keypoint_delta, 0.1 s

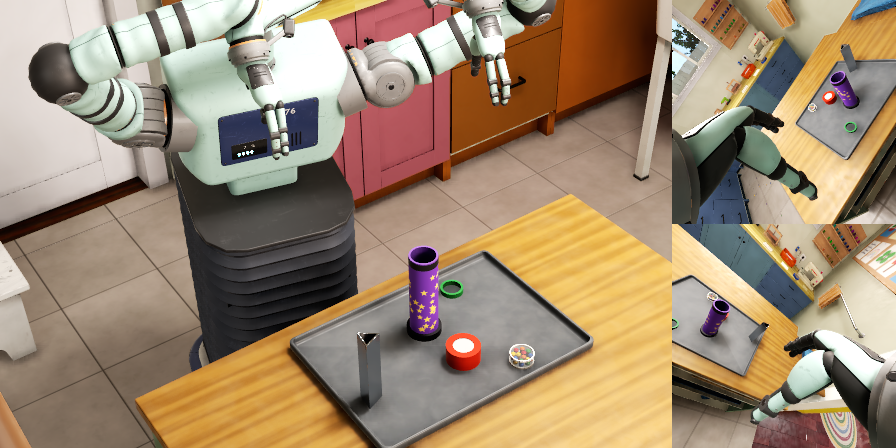R -150 928 1444, 0 100 0, 30 0 -95, 81, tips 13 -10 103, 18 89 104, 3 90 105. L 195 941 1581, -1 100 0, -29 -1 96, 81, tips 13 10 103, 18 -89 104, 3 -90 105. Base. Camera 1270, -3 61 79, 100 6 0

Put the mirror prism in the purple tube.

R501500501500500499500500499 L502504495506498507494501503 B500500500
